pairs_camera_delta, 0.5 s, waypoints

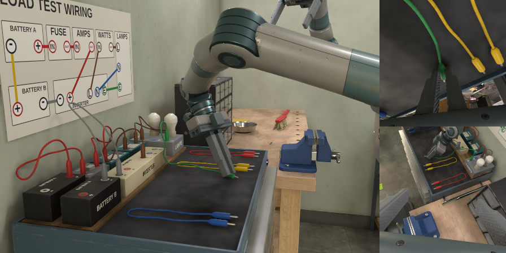R 347 -358 1324, -45 84 -29, -69 -13 71, 128. L 105 123 1033, 36 92 -19, 72 -14 68, 11. Base. Camera 344, -1 -98 -20

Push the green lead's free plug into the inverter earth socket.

R: position x=+0 y=+0 z=+0 rotation rx=+0.1 ry=+0.0 rz=+0.0 | L: position x=-8 y=-24 z=-1 rotation rx=+3.0 ry=-0.6 rz=+3.0 grip=-11 | base forward=+0 left=+0 turn_left=+0.0
